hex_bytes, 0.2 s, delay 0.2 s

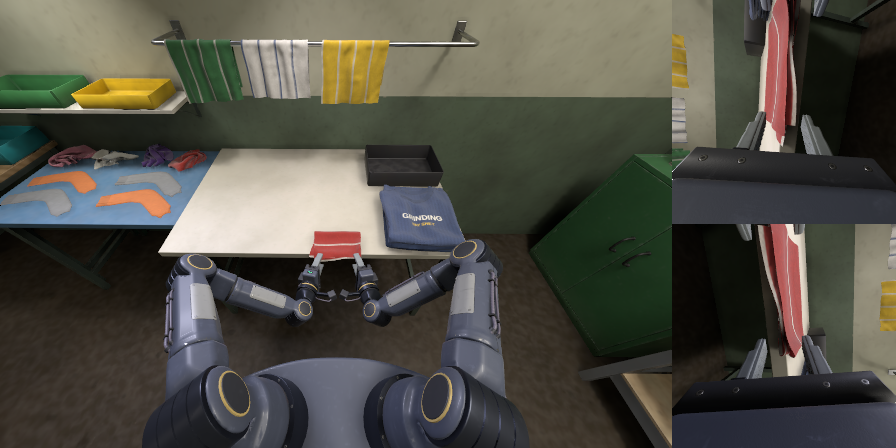R 77 767 478, -22 21 95, 1 -98 22, 46. L -61 768 479, 24 21 95, 0 98 -22, 46. Base. Head 0 49. Camera 1573, 0 75 66, 100 0 0

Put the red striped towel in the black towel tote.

7F380E8467E97FF7F794D7EE7F3848800800800943800800800800800
